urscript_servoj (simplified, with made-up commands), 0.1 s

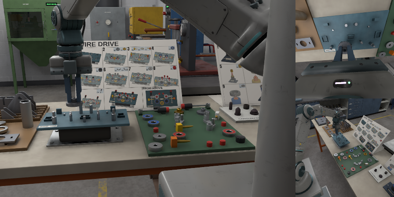R joints -54 49 -28 72 23 65 27, 552 388 133, -1 0 -100, -4 -100 0, 15. Torso joints 541. Base. Camera -304 320 358, 95 -17 -27, -17 -98 -1
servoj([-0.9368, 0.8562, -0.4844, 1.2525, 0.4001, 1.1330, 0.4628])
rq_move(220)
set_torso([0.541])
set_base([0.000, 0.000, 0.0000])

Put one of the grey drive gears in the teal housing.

servoj([-0.9369, 0.8789, -0.4777, 1.2120, 0.4038, 1.1448, 0.4800])
rq_move(237)
set_base([0.000, 0.000, 0.0001])
